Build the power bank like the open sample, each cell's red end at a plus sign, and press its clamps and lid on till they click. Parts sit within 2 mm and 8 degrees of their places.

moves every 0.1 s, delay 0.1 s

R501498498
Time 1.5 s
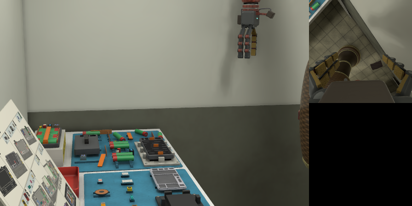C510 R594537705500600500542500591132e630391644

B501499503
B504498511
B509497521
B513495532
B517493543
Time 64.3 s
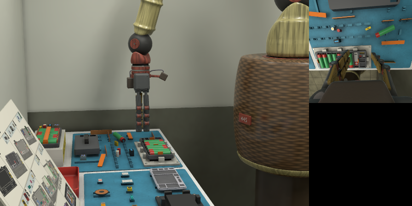C510 R490590639500600494493507600070e529424633

R489498511498551501500
R489498511498551502500
R489498511499551502500
R490499511499551502500
R490499511499550502500
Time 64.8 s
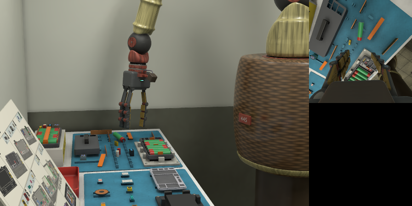C510 R484590645492599493576510564070e528424637

R491499510499544502500
R493500508500537502500
R493499507500533502500
R495499506500529501500
R496500505500526501500
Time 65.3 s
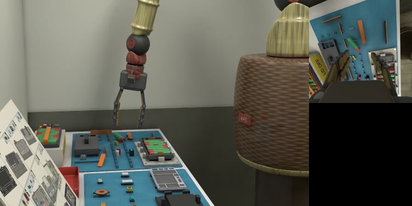C510 R478590650486599501599514494070e524424638

R496500505501524501500
R496499505501524501500
R495499506501527501500
R494500507501532501500
R494500507501533502500
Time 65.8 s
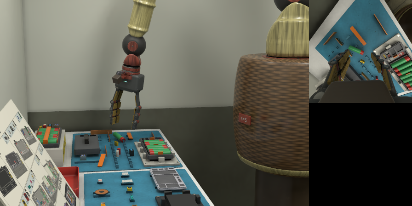C510 R475591653487599508586515450070e522425637

R495500506501528502500
R498502504501520501500
R499503502501510500500
R501504500
R501503499
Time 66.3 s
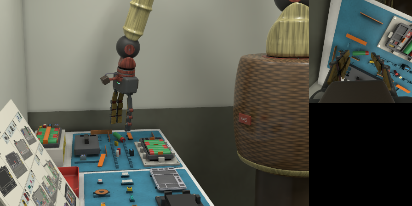C510 R473593656490599514557517420070e523430634

R502502499
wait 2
R501498500
hold
R501499500
R500503500500501500500
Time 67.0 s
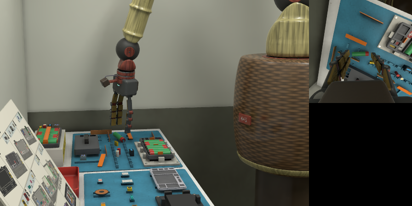C510 R473594656490599514558517420070e523431634

R500509501
R500512501
R500512502500500501500
R501509501
R502506501
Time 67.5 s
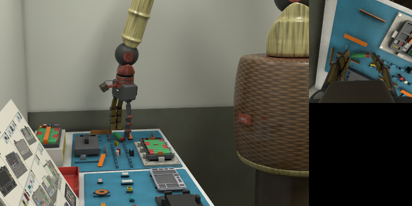C510 R472599657490599514557517420070e521436635

R501503500
R501501500
hold
hold
R501498500500500500491
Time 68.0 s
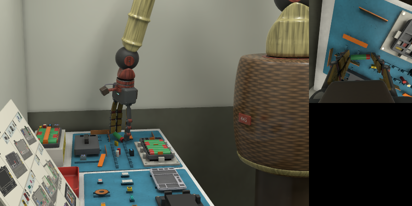C510 R472602657490599514557517419070e520438636

hold
hold
R502499499
hold
hold
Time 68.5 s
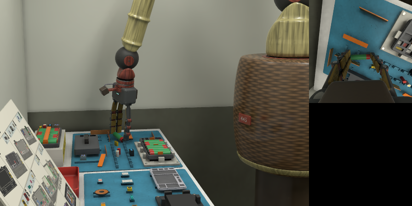C510 R472602657490599514557517419064e520438636

R502499499500500500496
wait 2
R502489499
R502481499500499500500
R505479496500494500500
R513484491499488499500e507487498
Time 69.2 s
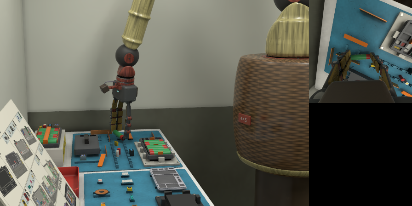C510 R472598657490598514557517420064e522435635

R521486485497478497500
R527486480496471496500
R530488476497466496500
R533491474497464495500
R535492473497462494500
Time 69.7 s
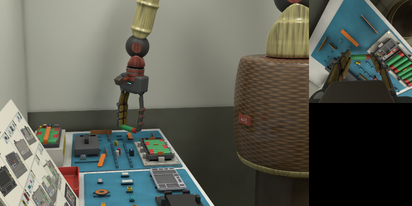C510 R482592649490599506586512449064e525425635

R536494473498461494500
R534497475499463494500
R526501480500472495500
R516503488500483497500
R507505495
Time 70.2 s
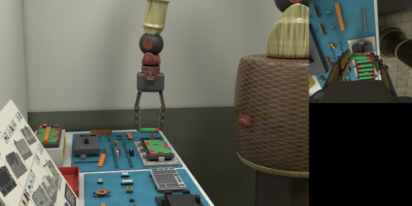C510 R499590636498600501599502511064e526420630

R503505499499498499500
R501503500
R501501500
hold
hold
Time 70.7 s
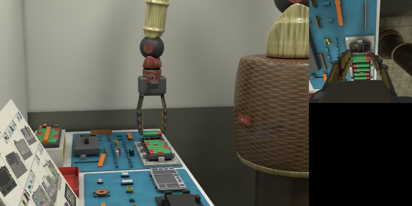C510 R500593636500600500599500517064e525422630

R501500498
R501502498501500501500
R501506499
R501509500
R501508500
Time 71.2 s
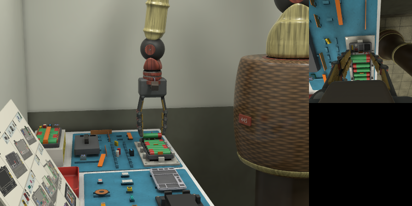C510 R501595635499600501599500517064e524424630

R501506500
R501503500
R502501500
R502499500
hold
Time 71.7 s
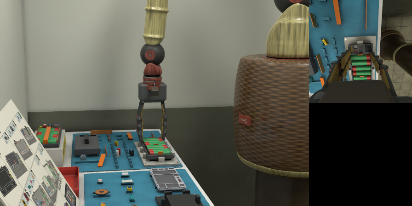C510 R500598635499600501599501517064e522427630

hold
hold
R501498500500500500510
R501498500500500500506
hold
hold
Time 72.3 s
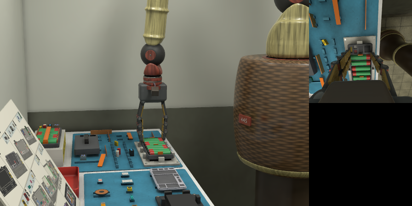C510 R501598635499600501599500517067e522427630

hold
hold
hold
hold
R501491499
R501483500500500500460
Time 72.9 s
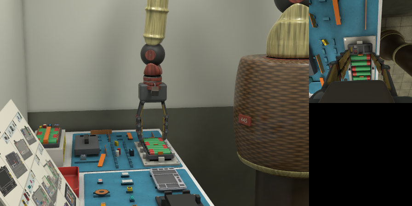C510 R501598635499600501599500517070e522427630

R501482507500500500460
R502488515500500500460
R502495529
R503499542500501500460
R503502548500502500460
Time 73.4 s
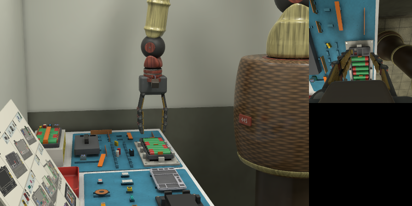C510 R501593642499600501599500517060e526422635

R503505547500502500460
R502507535e498511526
R502508521
R500506509
R502507502
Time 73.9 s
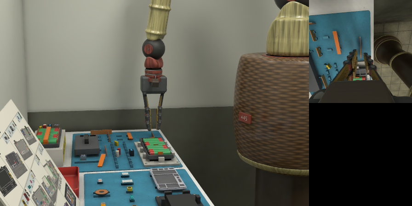C510 R501596662500600500599500515016e527426650

R501503500
R502502499
hold
hold
hold
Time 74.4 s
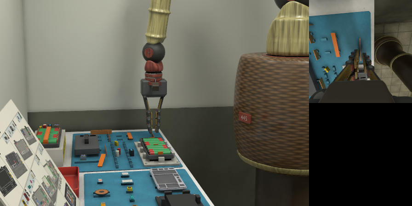C510 R501599663500600500599500515012e526429651

R501501499
R501505500
R501507500
R501505500
R502503499
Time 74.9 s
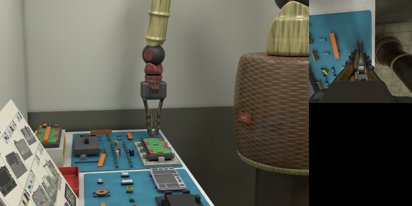C510 R501601663500600500599500515012e525431651

R502502499
hold
hold
R500498500500500500488
hold
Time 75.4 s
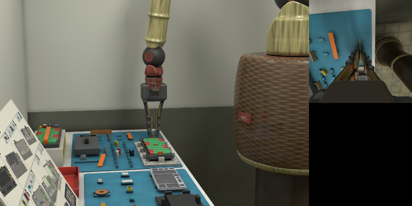C510 R501603663500600500599500515012e525432651

hold
hold
hold
hold
hold
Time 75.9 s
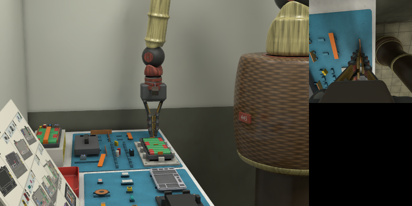C510 R501603663500600500599500515001e525432651

hold
hold
hold
R502491499
R502485498
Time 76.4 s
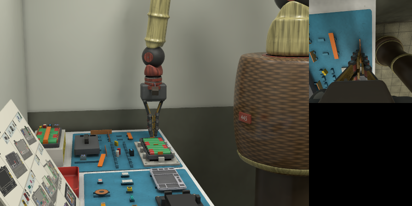C510 R501603663500600500599500515001e525432651

R503480493
R505478484
R508477470
R512478457500499500500
R514481448500498500500
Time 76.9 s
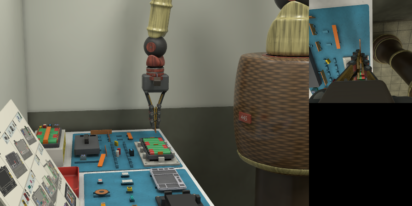C510 R503592654500600501599500515001e528423645

R515485446
R514492448499499500500
R513498453
R511504465499499500500
R507508477
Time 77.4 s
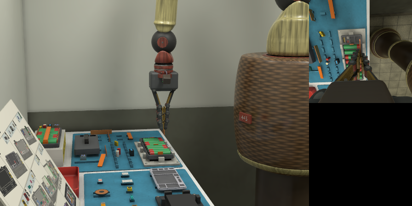C510 R510588628499600501598501517001e529416626

R504510489
R502507497
R501504500
R501502500
hold
